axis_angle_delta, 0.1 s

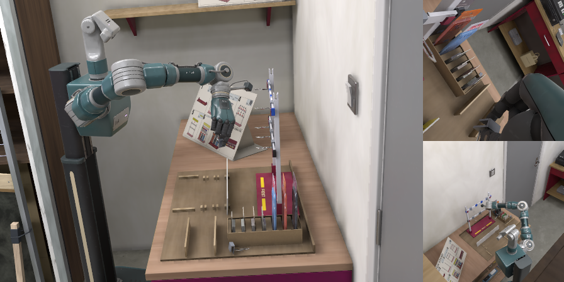R 577 -181 271, -23 -9 -97, 53 -85 -5, 1, tips 15 35 124, 16 57 125, 7 45 62, -10 43 56, -22 42 51. Base. Camera 1059 -1730 903, -30 88 -36, 95 29 -8

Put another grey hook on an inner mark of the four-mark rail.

position: 1.1 1.1 2.1; rotation: 0.08 0.02 1.00 10.0; gripper: 0.0; thumb: 0.1 1.2 -0.4; index: 0.2 -1.2 -0.4; middle: 0.0 0.0 0.0; ring: 0.0 0.0 0.0; little: 0.1 -0.1 0.1
base: 0.0 0.0 0.0
